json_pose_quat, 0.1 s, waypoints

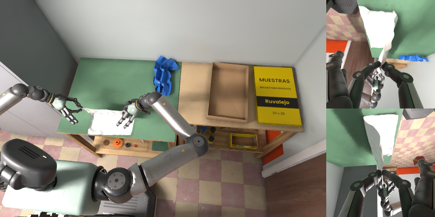R 496 -121 1015, 2 71 -71, -100 2 -1, 0, tips 0 -5 146, 23 88 140, 0 10 148, -23 88 140. L 499 151 1013, 0 -71 -71, 100 -1 1, 0, tips 0 9 146, 23 -88 140, 0 -7 149, -23 -89 140. Base. Camera 1 -467 2150, 42 10 -90, 10 -99 -6
{"right": {"position": [0.496, -0.121, 1.015], "rotation": [0.275, -0.649, 0.657, 0.266], "gripper": 0.000, "thumb": [0.000, -0.005, 0.146], "index": [0.023, 0.088, 0.140], "middle": [0.000, 0.010, 0.148], "ring": [-0.023, 0.088, 0.140]}, "left": {"position": [0.499, 0.151, 1.013], "rotation": [0.273, 0.657, 0.650, -0.268], "gripper": 0.000, "thumb": [0.000, 0.009, 0.146], "index": [0.023, -0.088, 0.140], "middle": [0.000, -0.007, 0.149], "ring": [-0.023, -0.089, 0.140]}, "base": [0.000, 0.000, 0.000]}

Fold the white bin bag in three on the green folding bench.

{"right": {"position": [0.514, -0.122, 1.031], "gripper": 0.001, "thumb": [0.000, 0.002, 0.143], "middle": [0.000, -0.001, 0.143]}, "left": {"position": [0.516, 0.151, 1.028], "rotation": [0.273, 0.657, 0.650, -0.267], "thumb": [0.000, 0.001, 0.143], "middle": [0.000, 0.005, 0.144], "ring": [-0.023, -0.088, 0.140]}, "base": [0.001, 0.000, 0.000]}
